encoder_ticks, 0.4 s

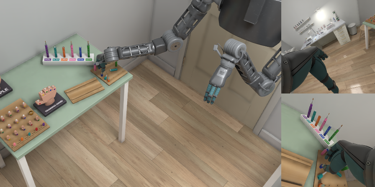R joints 19 15 38 67 -37 -86 84, 389 -672 833, 1 0 -100, -54 -84 0, 19, tips 15 30 124, 24 64 126, 6 64 126, -10 40 66. L joints 25 -9 -37 120 -16 -115 29, 460 -3 1138, 0 0 -100, -100 0 0, 96, tips 15 12 123, 21 -106 124, 4 -106 125, -13 -107 122. Torso joints 467. Base. Camera 1549 177 2301, -58 -29 -76, -52 85 7
2261,2218,2476,2807,1630,1072,3007,19,15,30,124,24,64,126,6,64,126,-10,40,66,2336,1944,1630,3409,1869,743,2373,96,15,12,123,21,-106,124,4,-106,125,-13,-107,122,467,0,0,2048

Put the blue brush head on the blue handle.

2269,2225,2474,2726,1626,1130,3050,19,15,30,124,24,64,125,6,64,125,-10,40,66,2336,1944,1630,3409,1869,743,2374,96,15,12,123,21,-106,124,4,-106,125,-13,-107,122,467,0,0,2048
